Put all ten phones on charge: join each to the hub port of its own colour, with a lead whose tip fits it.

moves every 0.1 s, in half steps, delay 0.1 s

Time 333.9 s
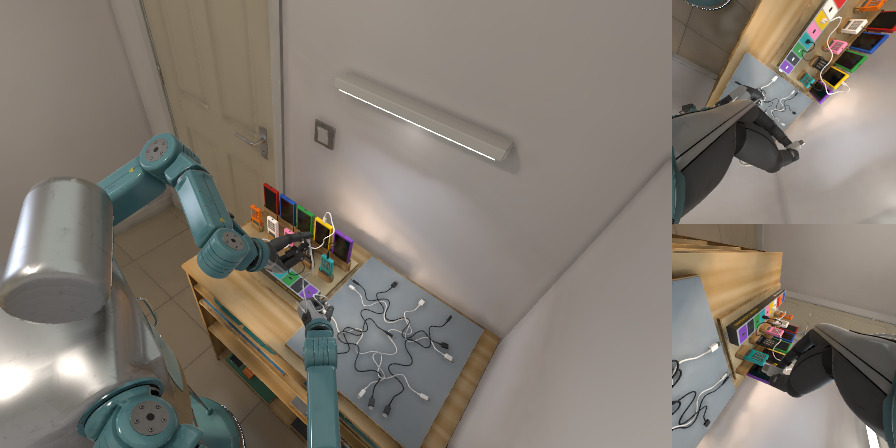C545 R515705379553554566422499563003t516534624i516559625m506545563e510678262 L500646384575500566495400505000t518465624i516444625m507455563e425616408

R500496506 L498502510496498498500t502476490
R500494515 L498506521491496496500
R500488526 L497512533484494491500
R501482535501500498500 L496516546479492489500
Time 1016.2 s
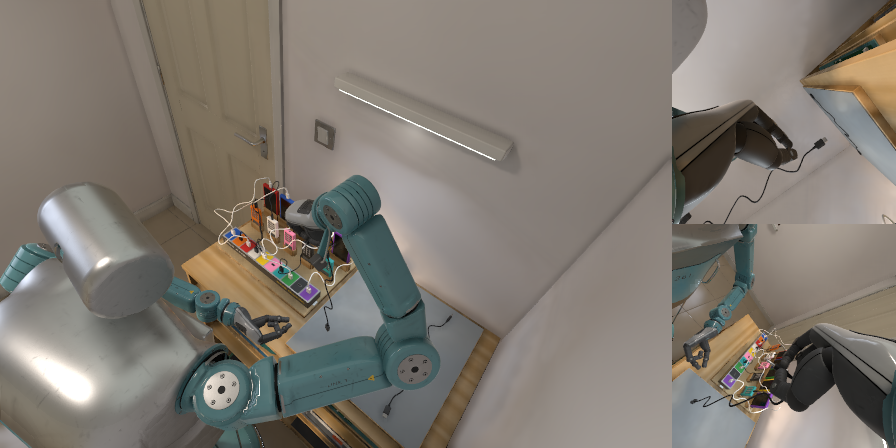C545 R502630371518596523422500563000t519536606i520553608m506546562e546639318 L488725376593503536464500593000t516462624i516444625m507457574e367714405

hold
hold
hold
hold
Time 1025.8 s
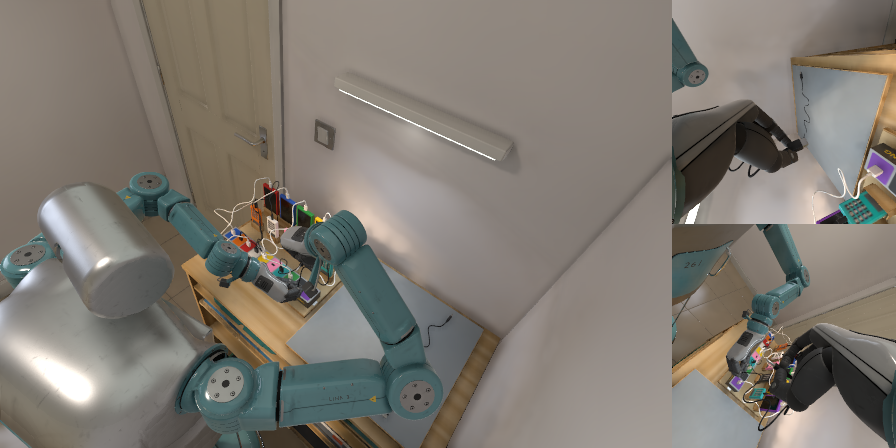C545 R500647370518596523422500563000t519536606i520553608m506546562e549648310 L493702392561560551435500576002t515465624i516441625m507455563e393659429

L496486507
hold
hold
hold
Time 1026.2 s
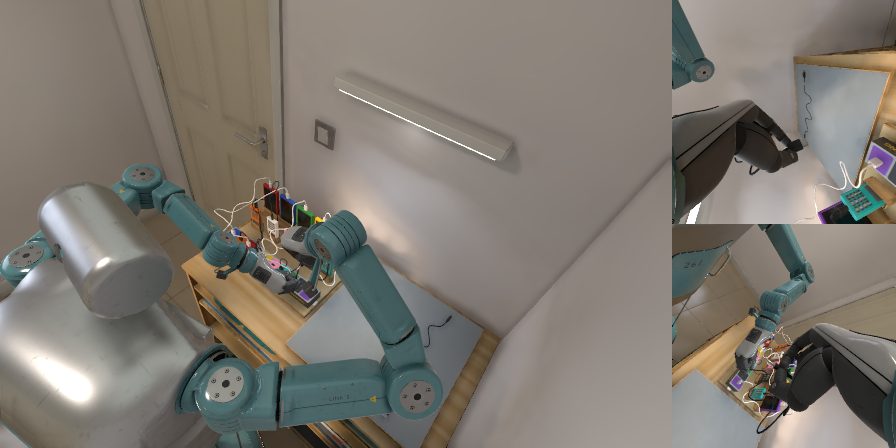C545 R500647370518596523422500563000t519536606i520553608m506546562e549648310 L492698394560561551435500576002t515465624i516441625m507455563e391655430

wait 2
L500502500500500503500
hold
L501502501500500500500t506474489i504524489
hold
Ri502488491 L500500500
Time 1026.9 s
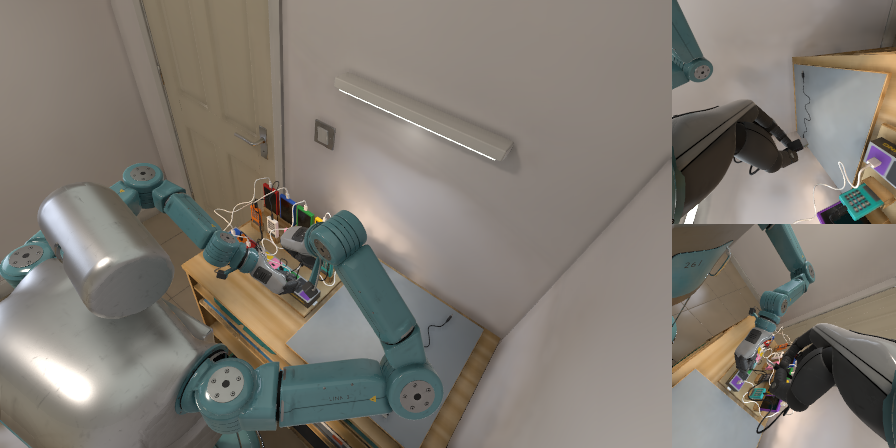C545 R500647370518596523422500563000t519536606i520553608m506546562e549648310 L492699394559562551435500576002t515465624i516441625m507455563e392655430

Le504492499
Re501498493
hold
hold
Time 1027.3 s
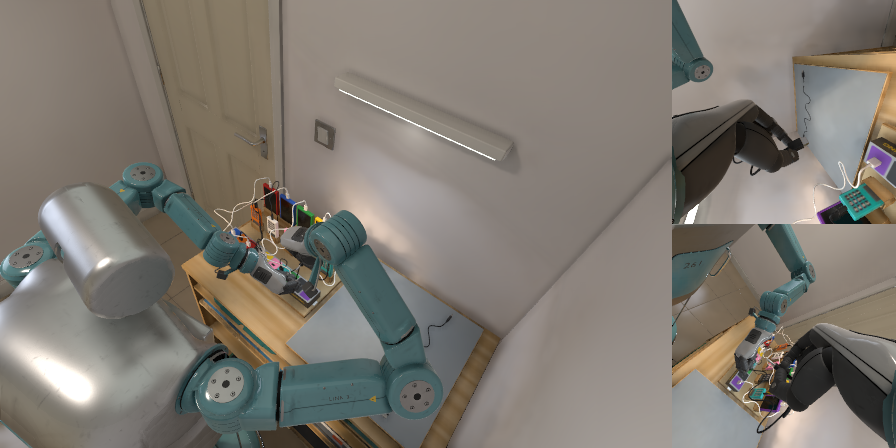C545 R500647370518596523422500563000t520536606i519553608m506546562e549648310 L492699394559562551435500576002t516465624i518440625m507455563e392654430

hold
L507512496501502499500
L516526487504504496500
L527550473506506492500
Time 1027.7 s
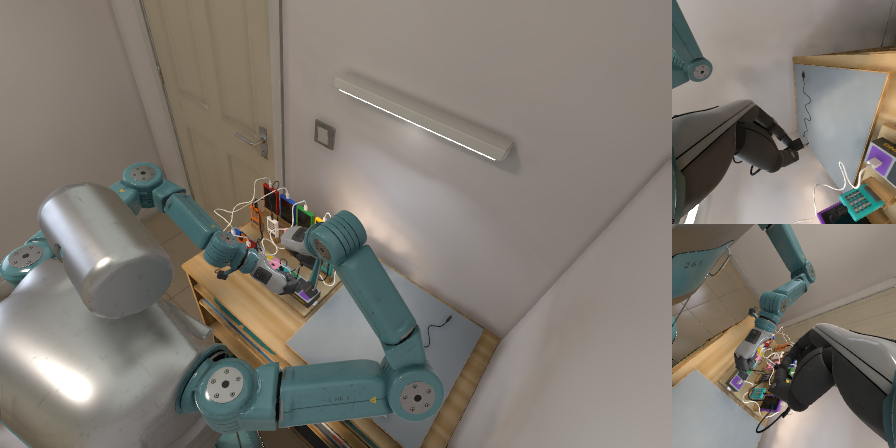C545 R500647370518596523422500563000t520536606i519553608m506546562e549648309 L493700394560561551435500576002t517465624i518440625m507455563e392655430

L537568463507508490500
L544582459510510487500
L547584459511510486500
L544584459509510486500
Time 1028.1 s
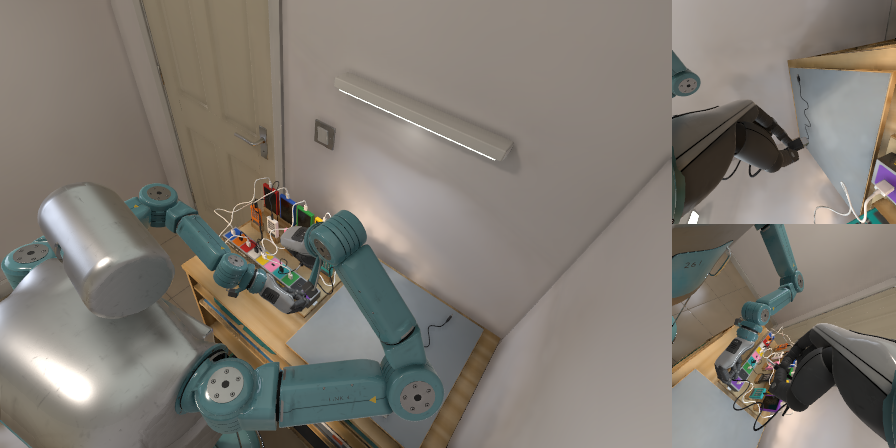C545 R500647370518596523422500563000t520536606i519553608m506546562e549648310 L501713387567554551439500580002t517465624i518440625m507455563e399671425

L540582463509510489500
L528576472506508492500
L518568482503504494500
L510562490
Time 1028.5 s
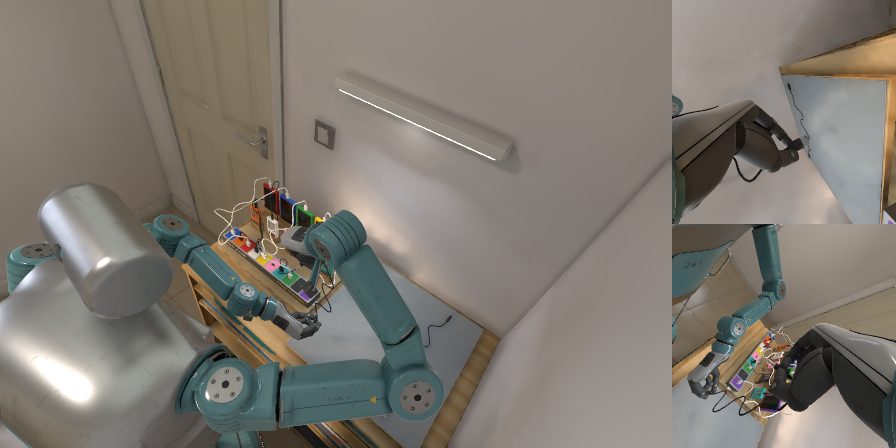C545 R500647370518596523422500563000t520536606i519553608m506546562e549648310 L509730379574546549445500583002t517465624i518440625m507455563e403689415

L506558494
L504550499
L501542499e499522482
L500528500
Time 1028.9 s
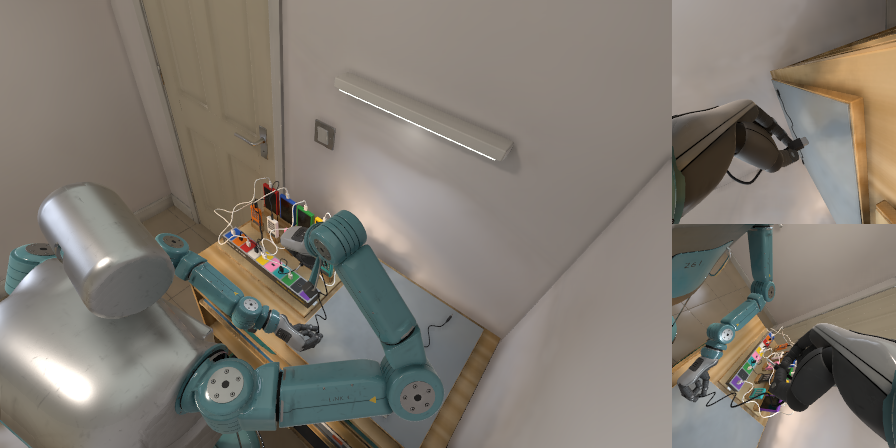C545 R500647370518596523422500563000t520536606i519553608m506546562e549648310 L511743378575544549445500584002t517465624i518440625m507455563e402700408

L500516500
hold
hold
hold
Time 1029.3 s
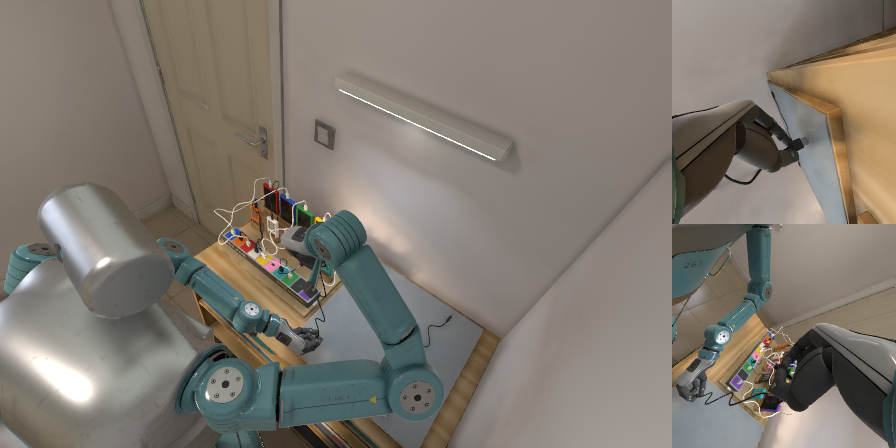C545 R500647370518596523422500563000t520536606i519553608m506546562e549648310 L511746378575545549445500584002t517465624i518440625m507455563e402701407

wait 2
L500498500
hold
Lt505475490
hold
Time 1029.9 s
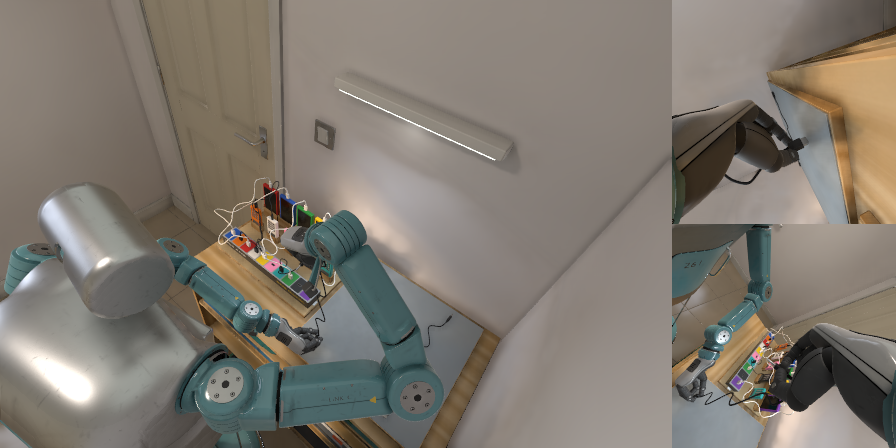C545 R500647370518596523422500563000t520536606i519553608m506546562e549648310 L511746378575545549445500584002t517465624i518440625m507455563e402701407

Rt501510496
hold
Lt502484494i501515494
Lt500497499i500503499
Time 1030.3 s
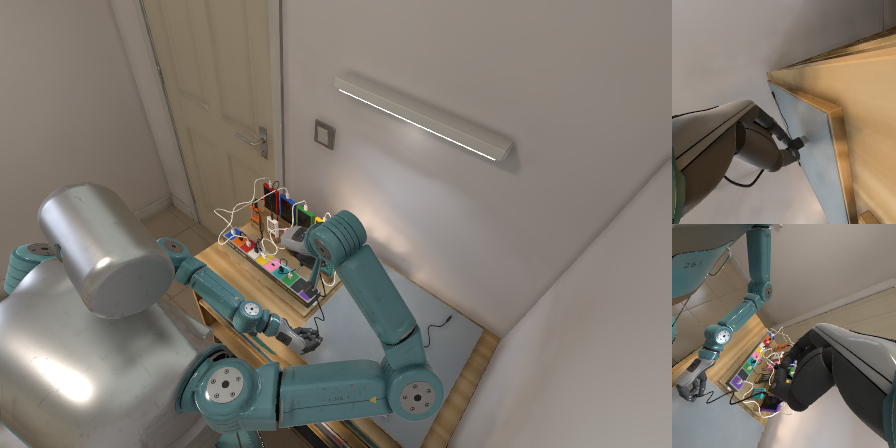C545 R500647370518596523422500563000t519536606i519553608m506546562e549648310 L511746378575545549445500584002t519465624i517440625m507455563e402701407

Lt499501500i500499500
Lt500502500i501499500
Lt500502500i501499500
Lt500502500i500498500
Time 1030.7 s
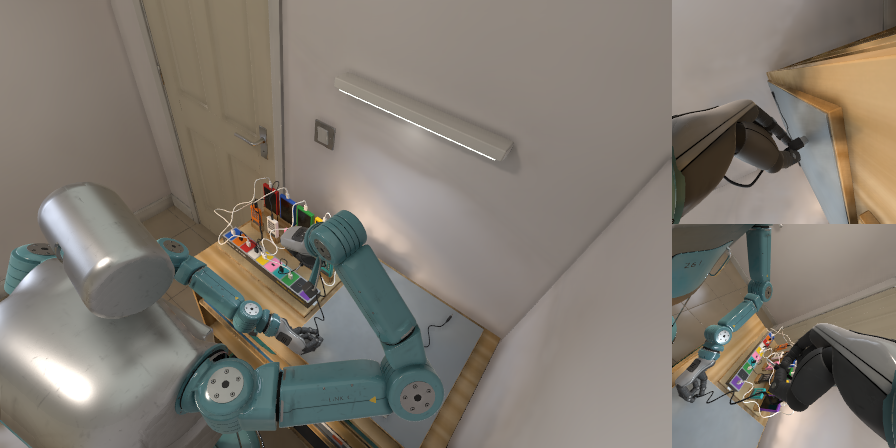C545 R500647370518596523422500563000t519536606i519553608m506546562e549648310 L511746378575545549445500584006t518468624i518438626m507455563e402701407

Lt499506500i499494500m500501503
Lt498505500i498495500m500501506
Li499498500m500500507
Lt498501500i499500500m500500506
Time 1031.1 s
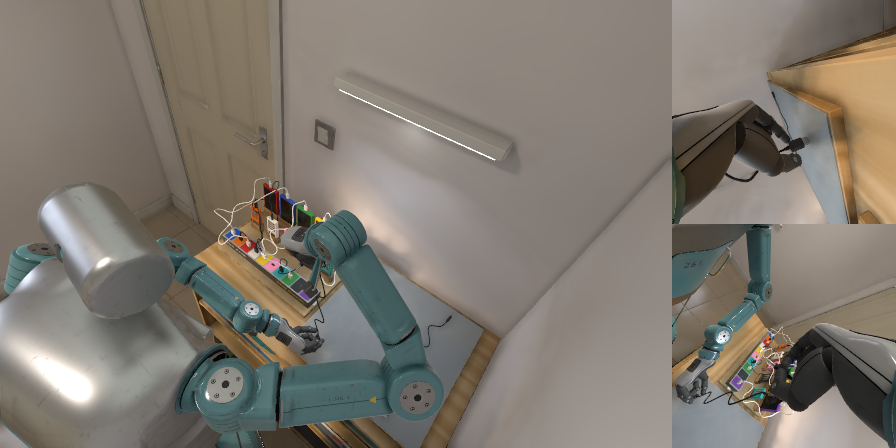C545 R500647370518596523422500563000t519536606i519553608m506546562e549648310 L511746378575545549445500584013t517473624i516433626m507456567e402701407

Lm499500506
L500504500m499501504
L500508500m500500502
L500508500m500500501
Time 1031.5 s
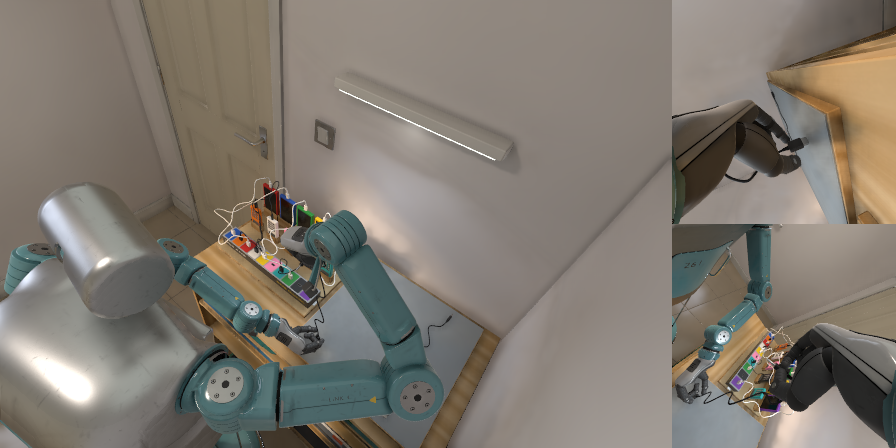C545 R500647370518596523422500563000t519536606i519553608m506546562e549648310 L511747378575545549445500584013t516473624i516433626m506457574e402701406

L500504500
L500502500
Rt500510495
hold
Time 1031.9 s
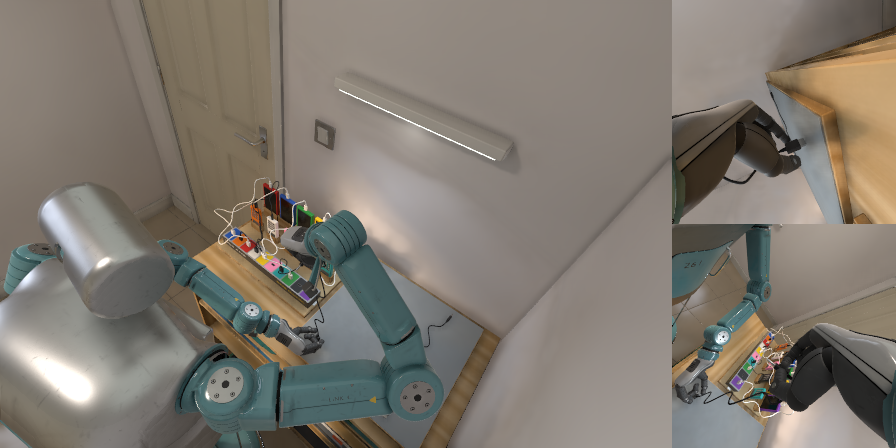C545 R500647370518596523422500563000t519536606i519553608m506546562e549648310 L511747378575545549445500584014t516473624i516433626m506457574e402702406

hold
Lt500495500i500505500
Li500506500
Lt500495500i500506500
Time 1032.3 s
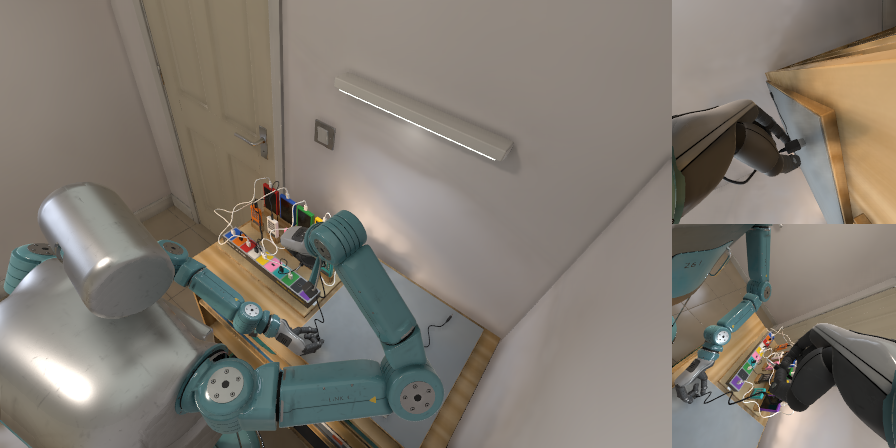C545 R500647370518596523422500563000t519536606i519553608m506546562e549648310 L511747378575545549445500584010t516471624i516435626m506457574e402702406

Lt499495500i500506500
Li500506500
Lt500498499i500504499
Lt501494498i501507497m500500498
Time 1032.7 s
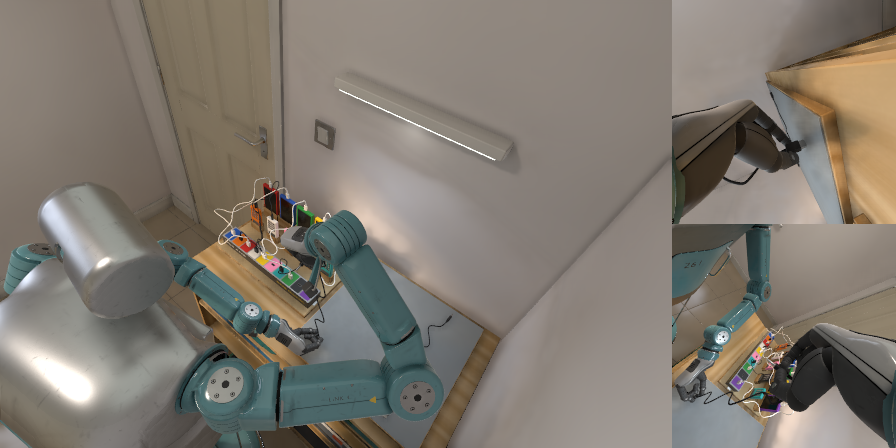C545 R500647370518596523422500563000t519536606i519553608m506546562e549648310 L511747378575545549445500584005t515468625i515440627m506457574e402702406

Lt502490497i502510496m500500497
Lt502489496m500500497
Lt501488497i501510497m500500497
Lm500500497
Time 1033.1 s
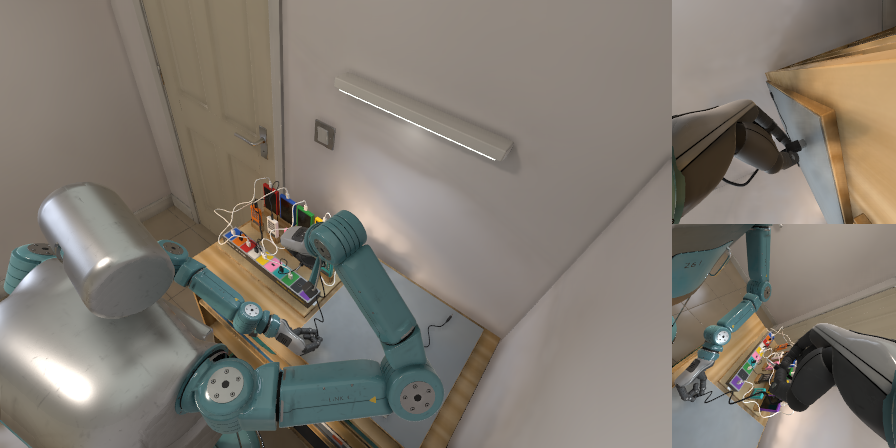C545 R500647370518596523422500563000t519536606i519553608m506546562e549648310 L511747378575545549445500584004t516467624i516441625m506456571e402702406

Li502510497m500500497
hold
Lt502484495i503516494m500500497
Lt503476491i504524490m500500497
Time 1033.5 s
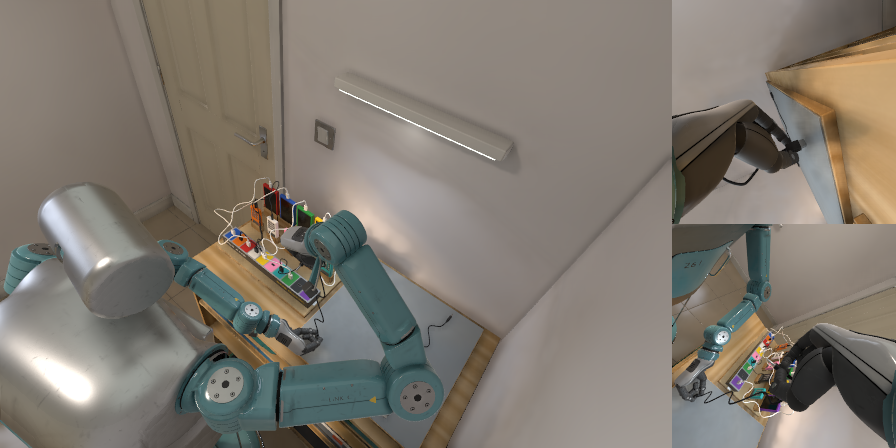C545 R500647370518596523422500563000t519536606i519553608m506546562e549648310 L511747378575545549445500584003t515467624i516441626m506456568e402702406

Lt503475489i504526488m500500497
Lt503474489m500500497
L500498500m500499498
L497492500i504526488m500499498
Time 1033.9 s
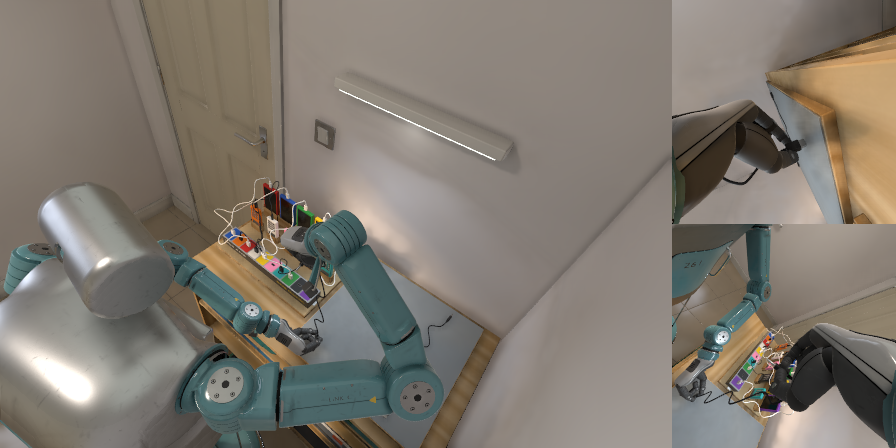C545 R500647370518596523422500563000t519536606i519553608m506546562e549648310 L511747378575545549445500584002t516466624i517442626m506456564e402702406

L493480499500496500500
L487466499499494501500
L482452498499492501500
L476440501499490504500
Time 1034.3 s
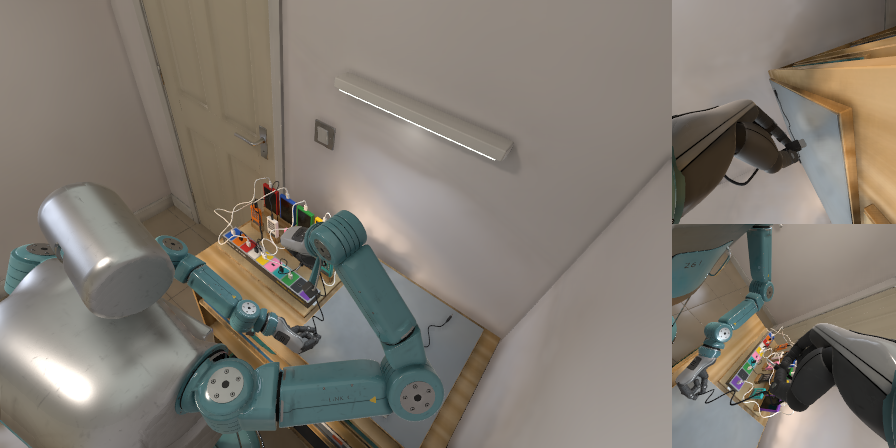C545 R500647370518596523422500563000t519536606i519553608m506546562e549648310 L509742377573545551443500582003t516466624i516442626m506455563e401700408

L475430506497490506500
L473424515497490506500
L472420525494492506500
L470416532491496508500e487422549
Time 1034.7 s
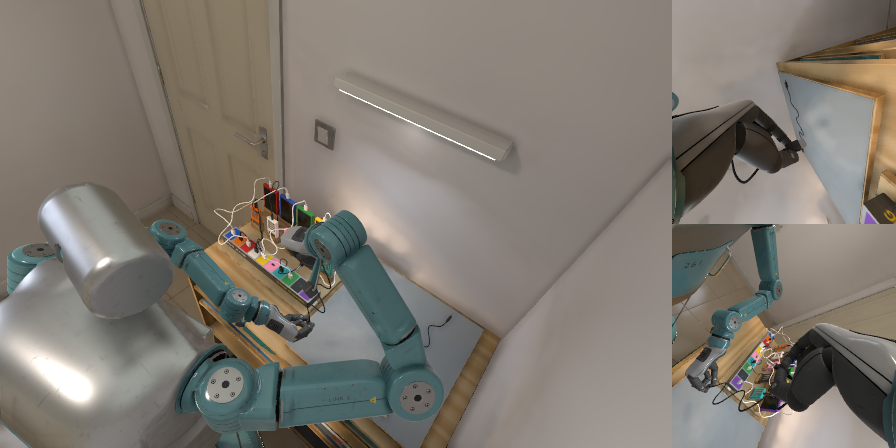C545 R500647370518596523422500563000t519536606i519553608m506546562e549648310 L503727380568549555437500578003t516466624i516442626m506455563e400691415

L470414541493498510500e484408549
L470414544493496510500e477406545
L471420542491496508500
L474430537491498508500
